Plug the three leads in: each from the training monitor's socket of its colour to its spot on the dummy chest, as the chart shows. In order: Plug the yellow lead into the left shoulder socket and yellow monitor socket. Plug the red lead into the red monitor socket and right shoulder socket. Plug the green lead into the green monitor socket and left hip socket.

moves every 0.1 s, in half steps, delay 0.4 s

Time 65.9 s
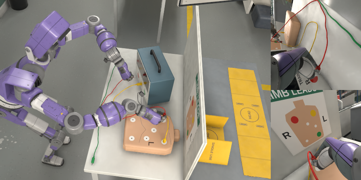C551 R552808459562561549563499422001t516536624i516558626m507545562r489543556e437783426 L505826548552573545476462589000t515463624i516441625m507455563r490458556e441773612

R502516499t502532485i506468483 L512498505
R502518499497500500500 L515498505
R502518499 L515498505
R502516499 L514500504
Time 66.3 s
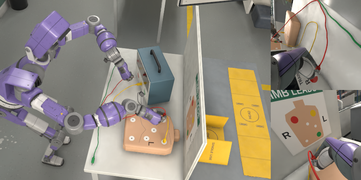C551 R552808459562561549562499422001t517536624i516558626m507545562r489543556e437784426 L506826548552573545476462589000t515463624i516441625m507455563r490458556e441773612

R500514500 L511500504
R500514500 L510500502
R500510500 L510500502
R500512500
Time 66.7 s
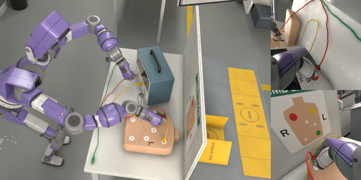C551 R552812459562562548563498422000t513536624i517558626m507545562r489543556e437785427 L509826549552573545476462589000t515463624i516441625m507455563r490458556e441773611

L506502500
L504502502
hold
hold
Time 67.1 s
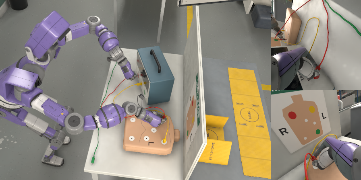C551 R552813459562562548563498422000t513536624i517558626m507545562r489543556e437786427 L510826550551573545476462589000t515463624i516441625m507455563r490458556e442773611

R502506499
R502500499
R501490502
R501480502
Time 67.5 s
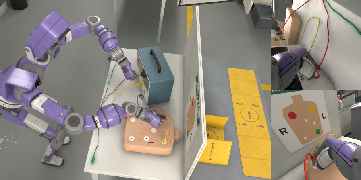C551 R552813459562562548563498422000t513536624i517558626m507545562r489543556e437786427 L511826550552573545476462589000t515463624i516441625m507455563r490458556e442773611

R501476502t508531486i505468483
R502482499
hold
hold
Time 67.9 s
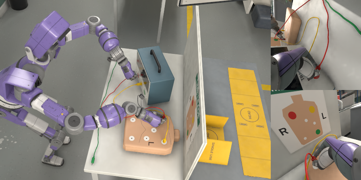C551 R552812459562562548563498422000t511536624i517558626m507545562r489543556e437785427 L511826550551573545476462589000t515463624i516441625m507455563r490458556e442773611

R500500500
hold
R500500500501500502500
R501504502505500506500
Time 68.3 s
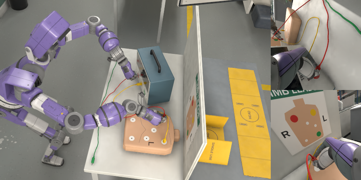C551 R552809459562562548562498422000t511536624i517558626m507545562r489543556e437784427 L511826550552573545476462589000t515463624i516441625m507455563r490458556e442773611

R501506502512500511500
R503510500517500514500
R503512500519500516500
R503514500512500511500
R501514502
R500514500
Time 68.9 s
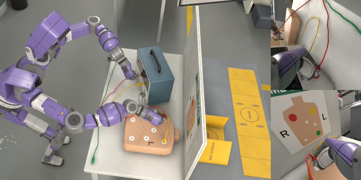C551 R552810459558563552562506422000t511536624i517558626m507545562r489543556e438783428 L511826550552573545476462589000t515463624i516441625m507455563r490458556e442773611

R500512500
R500510500
R500508500
Rt507531485
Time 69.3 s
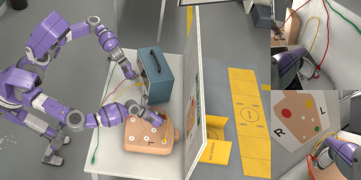C551 R552812459555562556562515423000t511536624i517558626m507545562r489543556e439783429 L511826550552573545476462589000t515463624i516441625m507455563r490458556e442773611

hold
hold
R500506500 L504500502
R502508499 L505500503
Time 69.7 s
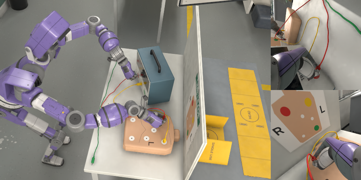C551 R552813459555562556562515423000t512536624i517558626m507545562r489543556e439784429 L511826550552573545476462589000t515463624i516441625m507455563r490458556e442773611

R500516500 L511498507
R501524502 L515500508
R500528503 L515500508
R500528503 L516500510
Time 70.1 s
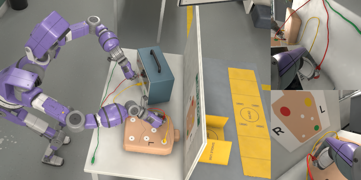C551 R552814459555562556562515423000t511536623i517558626m507545562r489543556e439784429 L511826550551573545476462589000t515463624i516441625m507455563r490458556e442773611

R498532501 L518500511
R500534503500500503500 L519500510
R500536503 L518502508
R500532503 L516500510
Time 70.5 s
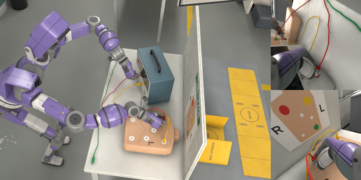C551 R552815459556561556562515423000t512536624i517558626m507545562r489543556e438785429 L512826550551573545476462589000t516463624i516440625m507455563r490458556e442773610

R500532503
hold
hold
R501510502 L503502503
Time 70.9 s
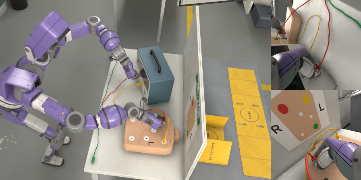C551 R552817459556561556562514423000t514536624i517558626m507545562r489543556e438786429 L513826551551573544477462590000t516463624i516440625m507455563r490458556e442773610

R503494500 L494502500
R503492500 L493502498t502472487i506530485r500499500
R500494500
hold
hold
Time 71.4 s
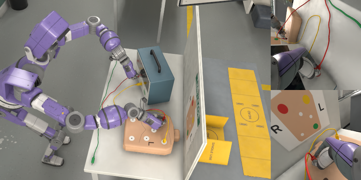C551 R552816459555561556562515423000t513536624i517558626m507545562r489543556e438785429 L513826551552573545476462589000t516463624i516440625m507455563r490458556e442773610

R500498500t504516494i502483493 L497500500t502485495i503516494
R500500500t501500500i500499500 L498500501t500499500i500501500
Rt500499500i500501500 Lt500501500i500499500
Rt501499500i501501500 Lt500501500i500499500
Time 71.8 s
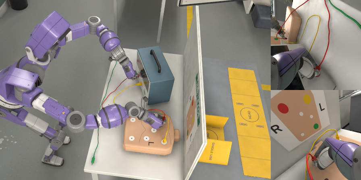C551 R553816459555562556562515423000t511536623i516558626m507545562r489543556e439785429 L513826551552573545475462589000t515463624i516440625m507455563r490457556e442774610

Rt500499500i500502500 Lt500502499i500499499
Rt501498500i500502500 Lt500502500i500498500
Rt502492500i499508499m500499504r500499504 Lt500510500i499492500m500501504r500502504
Rt503491500i499508499r501498506 Li500492500r500503506
R498502501m500499508r501498508 Lt501508500i500495500m500501508r500503507
Rm500500505 Li500499500m500501507r500501506
